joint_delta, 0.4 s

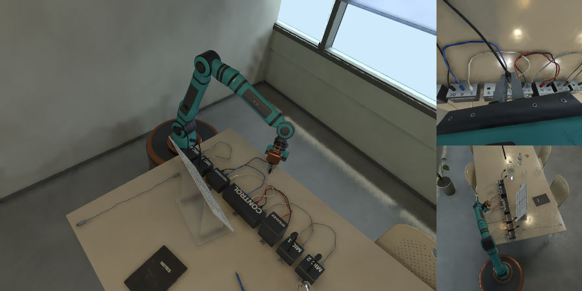R joints -47 14 97 -32 66 92, 647 470 848, 42 -26 -87, 53 85 1, 10. Base. Camera 1540 55 1929, -70 10 -71, 7 100 7

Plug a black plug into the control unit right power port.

R572519506500542613490 B500500500
